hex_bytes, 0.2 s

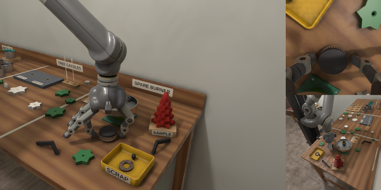R -98 412 565, -3 100 0, -99 -3 -12, 73, tips 0 -49 176, 30 124 157, 0 47 178, -30 124 157. Camera 1239, 2 43 90, 100 -5 0

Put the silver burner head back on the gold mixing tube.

8047FC80D80080080083D800800800800800800800800800800800800
